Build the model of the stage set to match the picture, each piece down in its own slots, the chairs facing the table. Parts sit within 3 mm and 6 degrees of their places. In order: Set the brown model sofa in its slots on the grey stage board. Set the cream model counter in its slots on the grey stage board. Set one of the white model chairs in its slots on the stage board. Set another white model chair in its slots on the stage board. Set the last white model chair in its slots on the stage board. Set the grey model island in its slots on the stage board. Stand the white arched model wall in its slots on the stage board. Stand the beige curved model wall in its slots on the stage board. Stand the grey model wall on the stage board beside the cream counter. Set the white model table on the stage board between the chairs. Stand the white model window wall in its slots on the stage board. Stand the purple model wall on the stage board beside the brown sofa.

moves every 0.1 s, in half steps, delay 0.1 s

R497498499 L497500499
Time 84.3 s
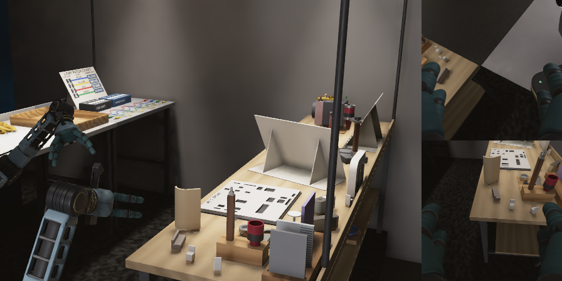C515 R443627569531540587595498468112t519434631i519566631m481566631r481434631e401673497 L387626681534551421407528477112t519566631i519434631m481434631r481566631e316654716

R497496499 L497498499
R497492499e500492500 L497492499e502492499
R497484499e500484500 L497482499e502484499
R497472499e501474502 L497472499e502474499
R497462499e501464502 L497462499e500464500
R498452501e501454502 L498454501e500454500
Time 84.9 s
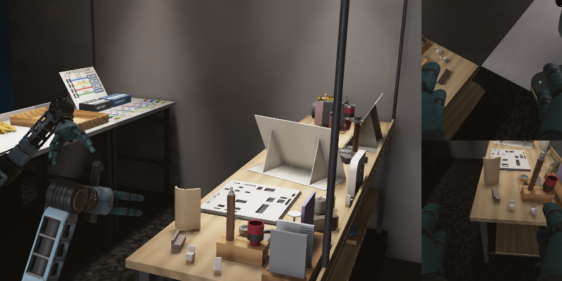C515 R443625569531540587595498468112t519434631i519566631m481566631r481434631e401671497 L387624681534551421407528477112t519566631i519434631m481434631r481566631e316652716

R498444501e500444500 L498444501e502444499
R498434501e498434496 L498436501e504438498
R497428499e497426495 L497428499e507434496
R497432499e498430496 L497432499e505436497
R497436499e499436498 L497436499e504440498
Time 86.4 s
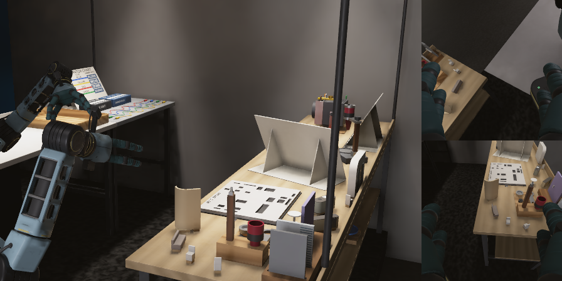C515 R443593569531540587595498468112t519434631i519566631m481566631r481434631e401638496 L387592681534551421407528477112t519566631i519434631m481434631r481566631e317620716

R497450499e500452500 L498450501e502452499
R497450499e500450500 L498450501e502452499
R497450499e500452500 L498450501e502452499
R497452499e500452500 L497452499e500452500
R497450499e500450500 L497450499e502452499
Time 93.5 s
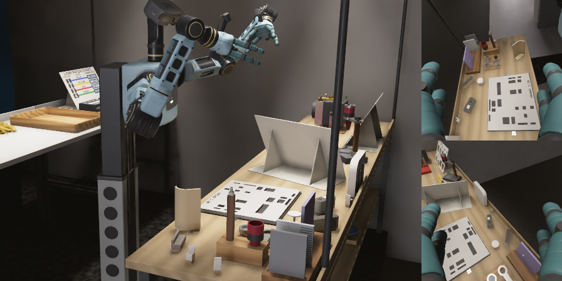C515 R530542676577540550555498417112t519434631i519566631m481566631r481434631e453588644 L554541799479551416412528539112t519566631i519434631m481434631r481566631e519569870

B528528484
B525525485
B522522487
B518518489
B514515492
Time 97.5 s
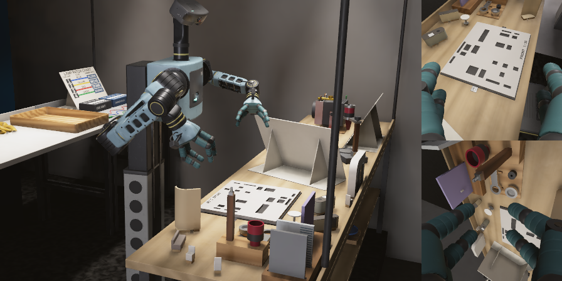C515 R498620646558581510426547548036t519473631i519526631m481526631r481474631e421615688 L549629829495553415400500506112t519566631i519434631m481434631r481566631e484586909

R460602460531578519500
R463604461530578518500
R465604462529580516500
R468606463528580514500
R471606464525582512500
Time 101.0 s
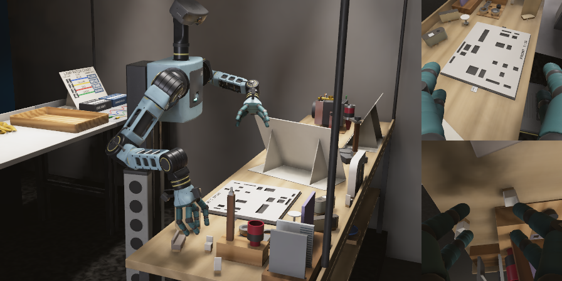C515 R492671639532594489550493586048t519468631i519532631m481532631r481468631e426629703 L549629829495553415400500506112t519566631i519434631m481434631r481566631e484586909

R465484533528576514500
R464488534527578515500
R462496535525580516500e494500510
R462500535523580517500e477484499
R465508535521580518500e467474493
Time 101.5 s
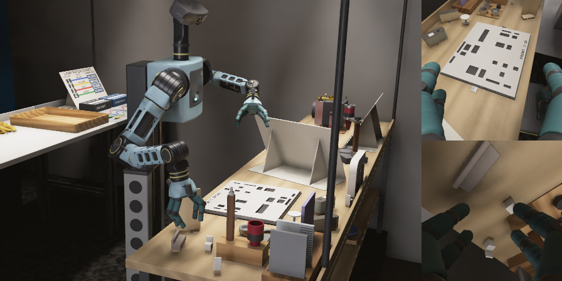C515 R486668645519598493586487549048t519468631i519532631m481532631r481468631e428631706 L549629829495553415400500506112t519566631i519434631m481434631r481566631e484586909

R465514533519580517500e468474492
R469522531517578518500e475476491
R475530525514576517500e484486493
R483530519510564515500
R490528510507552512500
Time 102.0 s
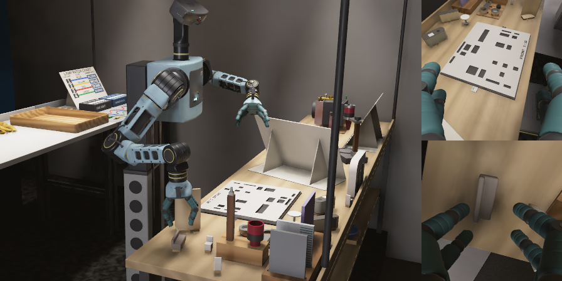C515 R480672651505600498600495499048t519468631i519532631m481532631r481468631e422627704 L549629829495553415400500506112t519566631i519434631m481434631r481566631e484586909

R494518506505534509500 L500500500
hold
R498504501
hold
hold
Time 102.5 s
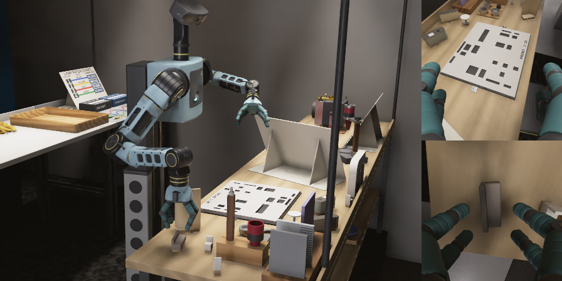C515 R478675652500600500598500480048t519468631i519532631m481532631r481468631e424628704 L549629829495553415400500506112t519566631i519434631m481434631r481566631e484586909

hold
R499520498498496501500
R499540498498492501500
R499562498
R499570498
R497566499
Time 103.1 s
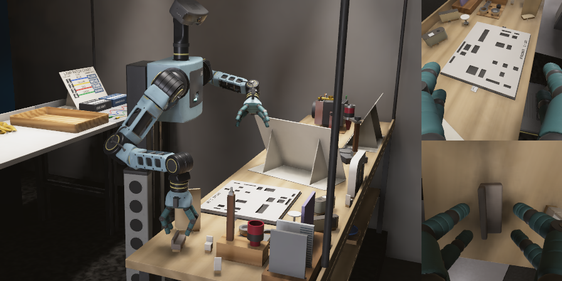C515 R478681651500600500598500482048t519468631i519532631m481532631r481468631e424628705 L549629829495553415400500506112t519566631i519434631m481434631r481566631e484586909

R498554501
R498534501
hold
hold
R500502500
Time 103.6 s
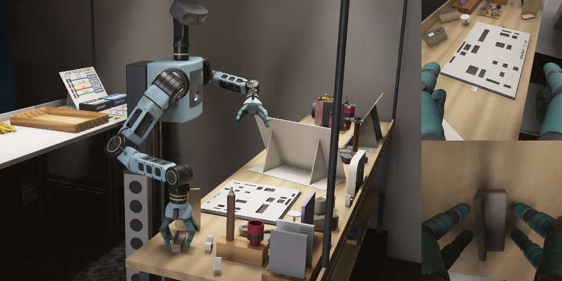C515 R478689651500600500599500483048t519468631i519532631m481532631r481468631e425629706 L549629829495553415400500506112t519566631i519434631m481434631r481566631e484586909

hold
hold
Rt500512500i500488500m500488500r500512500
hold
Rt500512500i500488500m500488500r500512500
Rt500503499i500495499m500495499r500505499
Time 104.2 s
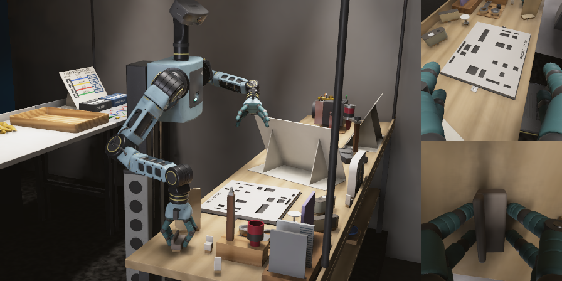C515 R478690651500600500599500483030t519477631i519523631m481523631r481477631e425629706 L549629829495553415400500506112t519566631i519434631m481434631r481566631e484586909

Rt500508497i500487496m500487496r500513496
Rt500513494i500478491m500478491r500521491
R500490500t500515494i500476490m500476490r500524490
R500472500i500476490
R501452502500496500500
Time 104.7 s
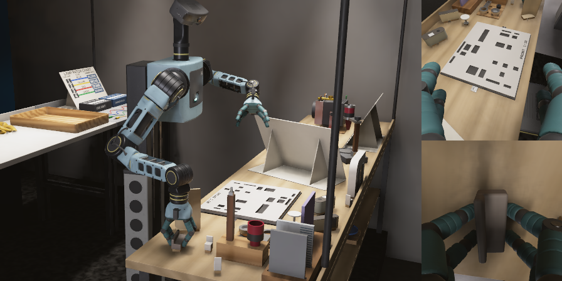C515 R478689651500600500599500483026t519479630i519522631m481521631r481479631e425629706 L549629829495553415400500506112t519566631i519434631m481434631r481566631e484586909

R506438506500486500500
R523432517500472500500
R546432534499456498500
R572440552499440498500
R590452569501430497500
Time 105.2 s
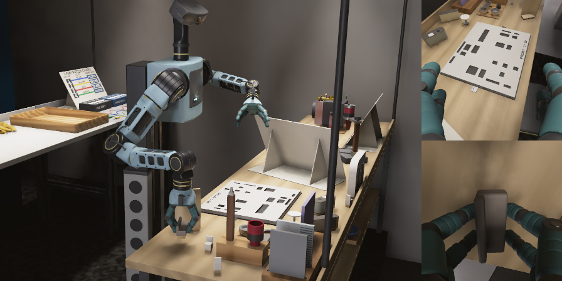C515 R482677654500600499600500498026t519479630i519521631m481521631r481479631e423627704 L549629829495553415400500506112t519566631i519434631m481434631r481566631e484586909

R601462579501424497500
R606470585501422497500e530482434
R607476587501420497500e536474421
R606480590503420496500e550474416
R606484593503420496500
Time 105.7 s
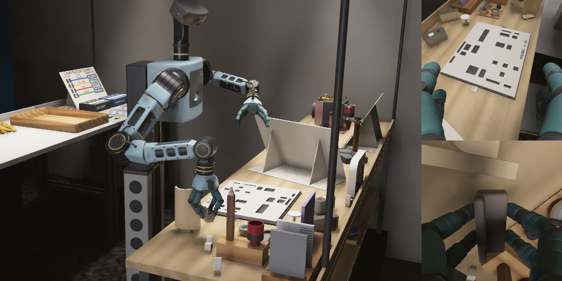C515 R502671669502600499589499546026t519479630i519521631m481521631r481479631e427624694 L549629829495553415400500506112t519566631i519434631m481434631r481566631e484586909

R604486594503420496500
R603488596503420496500
R601490597503420496500
R600492598504420495500
R599494601504420495500
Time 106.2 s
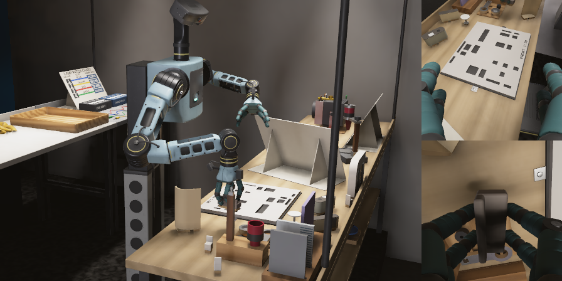C515 R522669688503600501554498584026t519479630i519521631m481521631r481479631e443623681 L549629829495553415400500506112t519566631i519434631m481434631r481566631e484586909

R598494604504420495500e620510489
R596496605504420495500
R594496606503420496500
R594498608504418498500e625506520
R592500609504418498500e626502529
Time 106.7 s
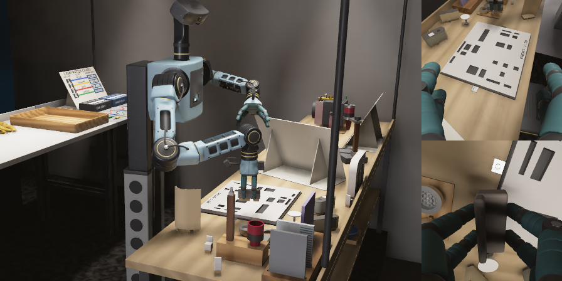C515 R540668707502600505505495600026t519479630i519521631m481521631r481479631e465626679 L549629829495553415400500506112t519566631i519434631m481434631r481566631e484586909

R590502610504418498500
R588504611504420498500
R588504614504420498500
R586508615503420496500
R584512616503420496500
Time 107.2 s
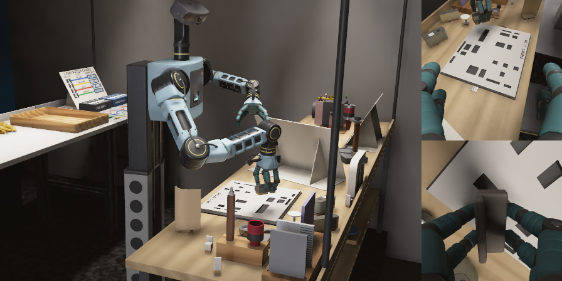C515 R557669728499600507453493588026t519479630i519521631m481521631r481479631e489626688 L549629829495553415400500506112t519566631i519434631m481434631r481566631e484586909

R580518613504420498500
R576526609504424498500
R566534596504430498500t500513496m500476490
R554542578501438497500
R538548552501452497500
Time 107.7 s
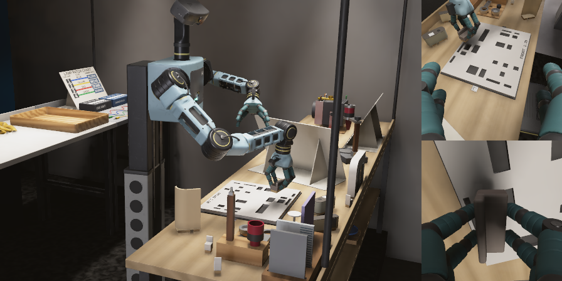C515 R572674749494600508417491555026t519479630i519521631m481521631r481479631e508622703 L549629830495553415400500506112t519566631i519434631m481434631r481566631e484586909

R522548531501468497500
R509542513501482497500
hold
hold
hold
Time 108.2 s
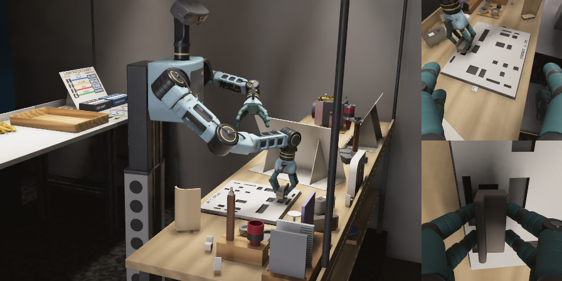C515 R575682754493600507408491539026t519479630i519521631m481521631r481479631e513620712 L549629829495553415400500506112t519566631i519434631m481434631r481566631e484586909

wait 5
R496498497
hold
hold
R497498499
hold
hold
R497500499
R498506496
R498510496501500502500
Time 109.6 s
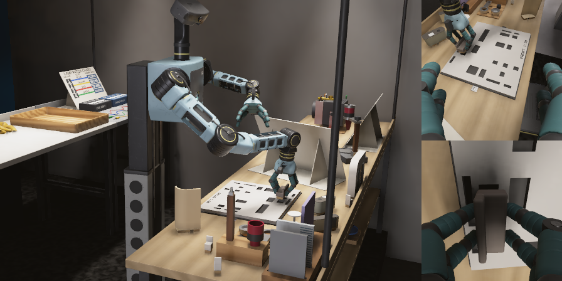C515 R575682754494600507408492539026t519479630i519521631m481521631r481479631e513621712 L549629830495553415400500506112t519566631i519434631m481434631r481566631e484586909

R498514496
R498514496503500501500
R498512496
R497508495
R496504493500500500500
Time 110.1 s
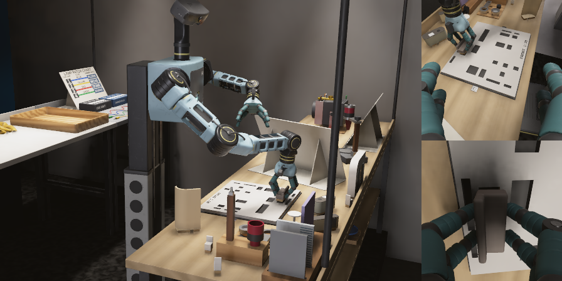C515 R575685754493599508408490539026t519479630i519521631m481521631r481479631e513621712 L549629830495553415400500506112t519566631i519434631m481434631r481566631e484586909

R497504495496500502500
R497502499493500504500
R500502500492500502500
hold
R502500499496500500500
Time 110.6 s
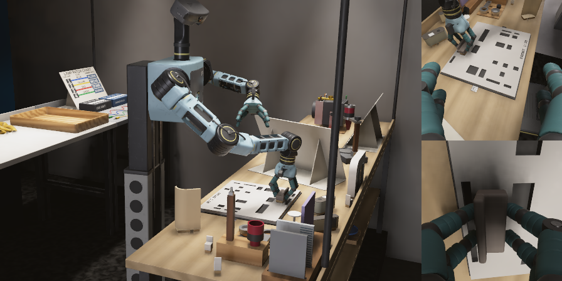C515 R575686754492599506408490539026t519479630i519521631m481521631r481479631e514620713 L549629830495553415400500506112t519566631i519434631m481434631r481566631e484586909

R502500499498500501500
R502502499499500498500
R500502500498500496500
R497506499498500492500
R496508500496500489500
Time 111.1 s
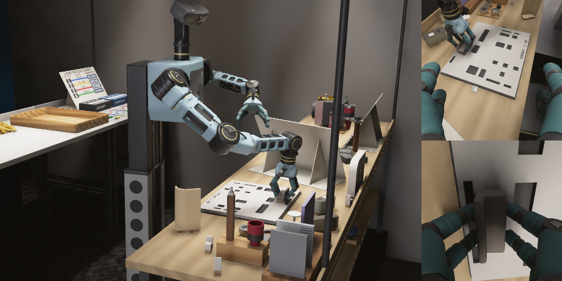C515 R576686754492600504408491539026t519479630i519521631m481521631r481479631e514620714 L549629830495553415400500506112t519566631i519434631m481434631r481566631e484586909

R494512501495500487500
R494514501
R496510500496500493500
hold
hold
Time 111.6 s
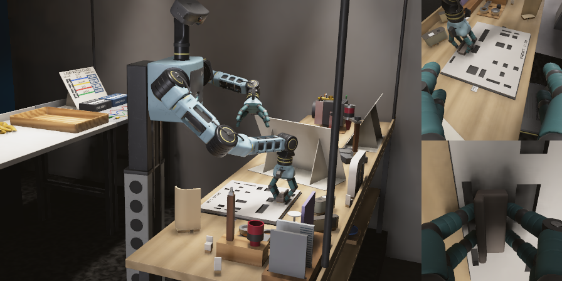C515 R575688754498600501408498539026t519479630i519521631m481521631r481479631e512622713 L549629829495553415400500506112t519566631i519434631m481434631r481566631e484586909

hold
hold
R497498499t500508498i500485495m500485495r500514495 L504482507
Rt500501499i500497499m500497499r500502499 L517464514
R496496500t500498500i500502500m500502500r500498500 L540448503
Rt500497500i500504500m500504500r500497500 L561444487
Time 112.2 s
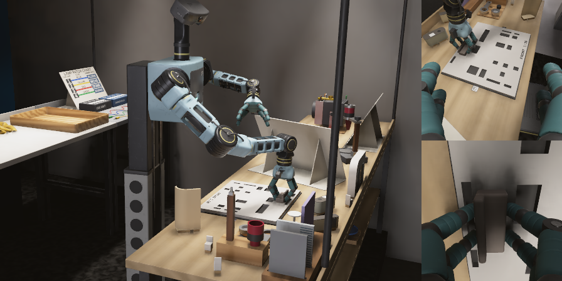C515 R575689754499600500408499539027t519478630i519522631m481522631r481478631e512622713 L550627830495553415400500506112t519566631i519434631m481434631r481566631e484586909

Rt500493500i500508500m500508500r500493500 L571454468
R499494498t500492501i500508500m500508500r500492500 L566468459
R499478498t500494501i500505500m500505500r500494500 L545480466
R498458496t500498501r500497500e501498493
R497432495501506497500
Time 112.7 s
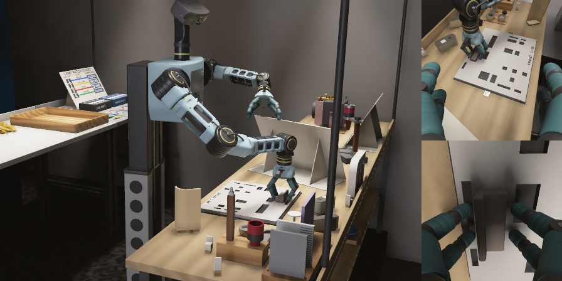C515 R575688754499600500408499539044t519470631i519530631m481530631r481470631e512622712 L562620826494553415400499506112t519566631i519434631m481434631r481566631e498582909

R499414485503512494500
R506402453507524487500
R512402418508534482500 L499500498
R521414381511542478500
R524432357513546477500
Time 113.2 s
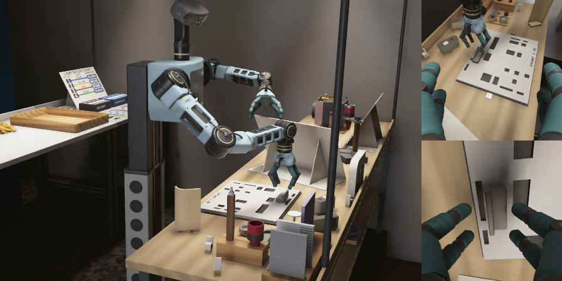C515 R576672749505600503412503548044t519470631i519530631m481530631r481470631e510621705 L563619826495553415400500506112t519566631i519434631m481434631r481566631e499582909

R530452342515546478500
R530468335517546477500
R534482333519546476500
R537494334521546477500
R539506335521546477500
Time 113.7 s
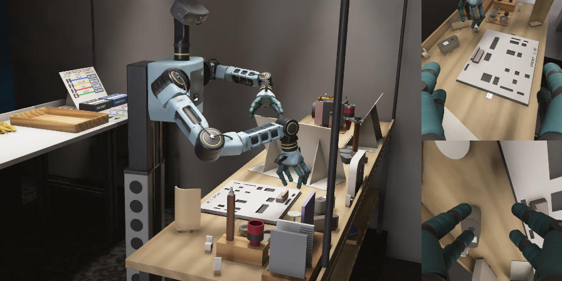C515 R583663721521597509431508572044t519470631i519530631m481530631r481470631e500619688 L563619825495553415400500506112t519566631i519434631m481434631r481566631e499582909

R542518340522544479500e468498474
R545532357521540480500
R544542380520536482500
R538550415516530484500
R533550448514524488500
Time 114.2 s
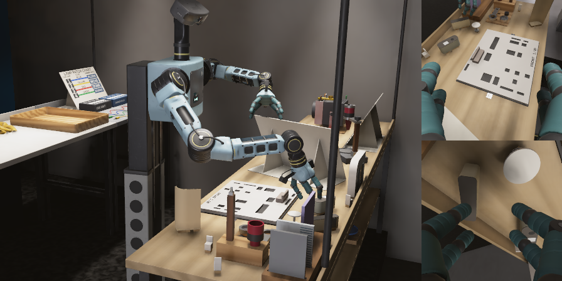C515 R592666692537592515455503589044t519470631i519530631m481530631r481470631e495618683 L563619825495553415400500506112t519566631i519434631m481434631r481566631e499582909

R521538472
R510522490504510495500
hold
hold
hold
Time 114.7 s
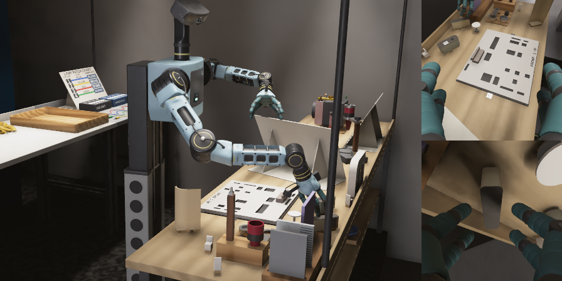C515 R596673686543589517465500594044t519470631i519530631m481530631r481470631e496619685 L563619825495553415400500506112t519566631i519434631m481434631r481566631e499582909

hold
hold
R498500501 L497498499
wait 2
R507518505500498500500 L496498500
R516536507
R526554511
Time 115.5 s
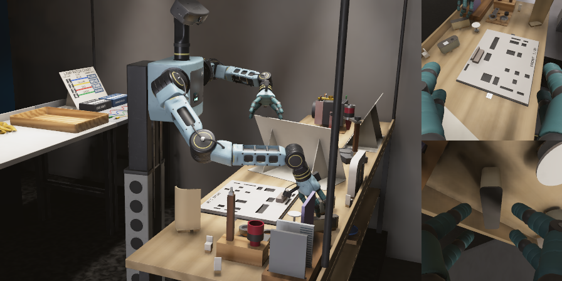C515 R596674686543589516465500594044t519470631i519530631m481530631r481470631e497619685 L563619825495553415400500506112t519566631i519434631m481434631r481566631e499582909

R530560513
R527558512
R521546509
R513530507
hold
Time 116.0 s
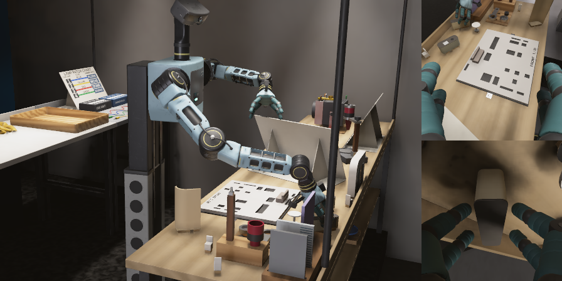C515 R602684688543589517464499593044t519470631i519530631m481530631r481470631e505618692 L563619825495553415400500506112t519566631i519434631m481434631r481566631e499582909

hold
hold
hold
hold
Rt500512500i500488500m500488500r500511500
Rr500512500
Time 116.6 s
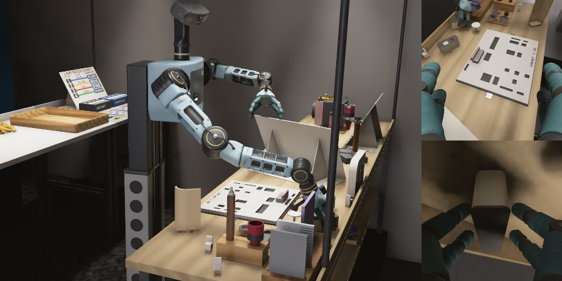C515 R603686688543589517464500593044t519470631i519530631m481530631r481470631e506618694 L563619825495553415400500506112t519566631i519434631m481434631r481566631e499582909

Rt500513500i500488500m500488500r500512500
Rt500506500i500495500m500495500r500505500
Rt500502499i500498499m500498499r500501499
Rt500507497i500488496m500489496r500510497
Rt500513494i500479492m500480492r500519493
Rt500517493i500474489m500475489r500524490
